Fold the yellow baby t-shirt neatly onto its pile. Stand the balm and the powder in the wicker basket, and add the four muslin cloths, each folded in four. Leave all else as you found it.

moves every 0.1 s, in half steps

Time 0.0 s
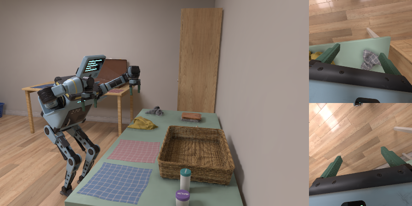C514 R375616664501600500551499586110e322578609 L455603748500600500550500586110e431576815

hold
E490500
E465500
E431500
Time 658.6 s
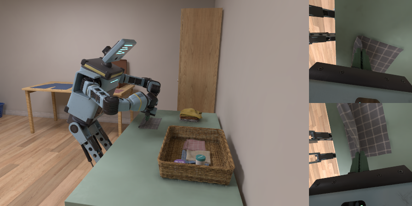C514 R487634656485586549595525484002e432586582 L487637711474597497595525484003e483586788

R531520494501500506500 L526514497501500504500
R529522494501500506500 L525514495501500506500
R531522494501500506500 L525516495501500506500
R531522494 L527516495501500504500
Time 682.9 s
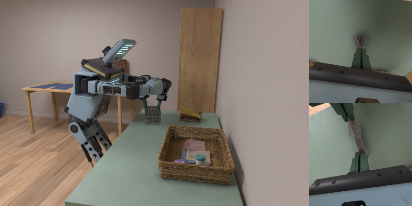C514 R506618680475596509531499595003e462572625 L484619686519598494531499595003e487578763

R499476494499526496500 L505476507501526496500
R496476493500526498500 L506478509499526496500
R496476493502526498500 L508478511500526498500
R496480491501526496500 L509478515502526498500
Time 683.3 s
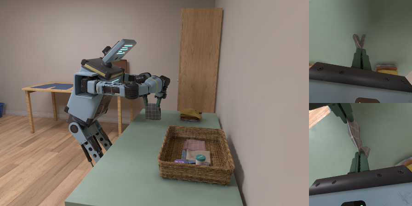C514 R506613679479597514549498587003e460571620 L485614688520597491549498587003e488575767

R496482491501526496500 L509480515501526496500
R496480491502526498500 L511480512501526496500
R496480491502526498500 L511480512501526496500e500482522
R496482491499526496500 L511482512499526496500e499482525
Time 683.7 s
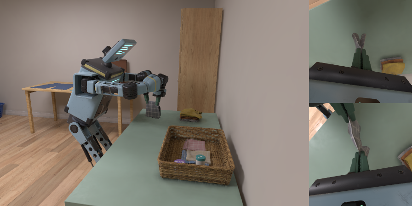C514 R505609676485597518565496576003e458569614 L487610691521597487565496576003e488572771

R496482493499526496500 L511482512500526498500
R497484495500526498500 L510482510502526498500
R497484495502526498500 L510482508501526496500
R497482495501526496500 L510484508501526496500
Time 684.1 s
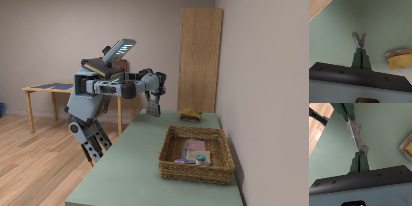C514 R504605675491597520578494562003e456568610 L489606693520597484578494562003e488570776

R497480496503526495500 L511482506501524496500
R500482498503526495500 L511482506503524495500
R499484496504524497500 L513482506503526495500
R497484496504524497500 L515484505503526495500
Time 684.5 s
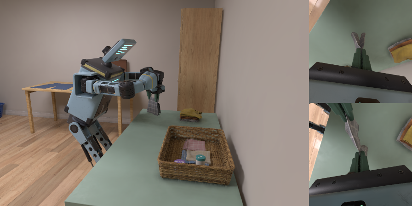C514 R504601674498597524588491546003e454567606 L492602694520596482588490546003e487568778

R497484496503526495500 L515484505503526495500
R498484498503526495500 L515484503503526495500
R500484498503526495500 L517484503503524495500
R500484498503526495500 L517484503504524497500
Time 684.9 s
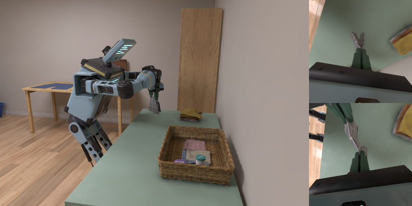C514 R503598674506596526595487528003e452565602 L495599695519596480595487528003e487566780

R497484496503526495500 L519484502504526497500
R497484496503526495500 L519484502503526495500
R500484498504526497500 L519486502503526495500
R500486498502524498500 L521486502503526495500
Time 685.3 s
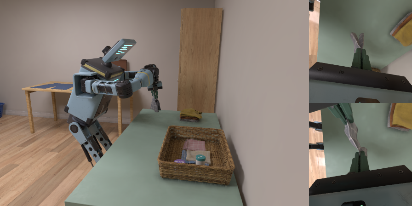C514 R503594673513596526598484509003e451564600 L499595696518596479598484509003e487564781

R498486498501524496500 L523486502503526495500
R498488498503526495500 L522486500503524495500
R498488498503526495500 L522486500503524495500
R498488498503526495500 L522486498503526495500
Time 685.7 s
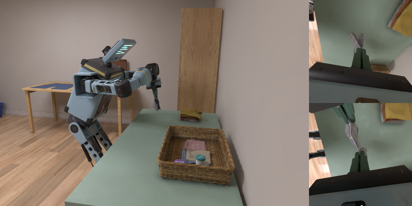C514 R502592673521595524598481490003e450563598 L504592696517596478598481490003e487563780

R498488500503524495500 L522488498503524495500
R500492500502514498500 L514494499502514498500
L504498501500506498500
hold
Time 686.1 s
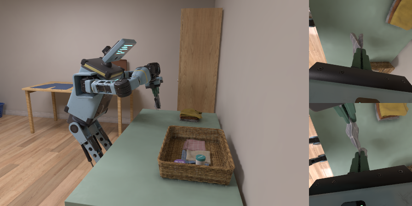C514 R502590673525594523596479481003e449562597 L506591696516596477596479480003e487562780

L500500500
hold
hold
R500500500500502500500
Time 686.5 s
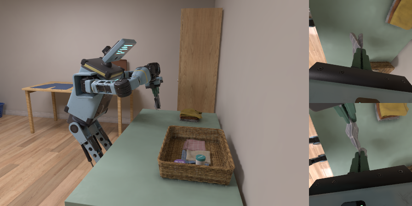C514 R502590673525594523596479481003e449562597 L507591696517596477596479481003e487563780

hold
hold
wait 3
B501498500
B503495500
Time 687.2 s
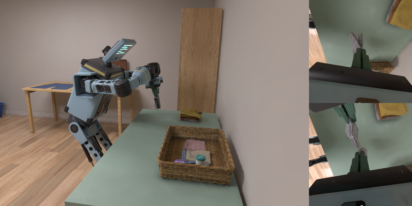C514 R502590673525594523596479481003e449561597 L507591695517596477596479481003e487563780

B505491500
B506488500
B508484500
B509481500
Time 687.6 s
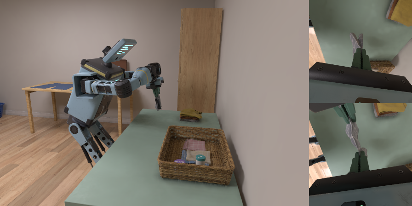C514 R504590666525594523596479481003e451561592 L508591689517596477596479481003e489563775

B511478500
B513476501
B514473501
B515470500
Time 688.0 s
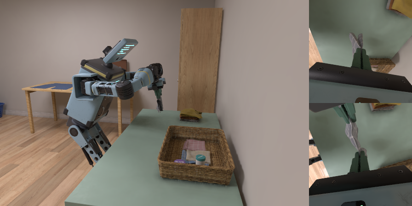C514 R508590655525594523596479481003e454561581 L512591678517596477596479481003e492563764

B516468500
B518466500
B519465501
B519463501
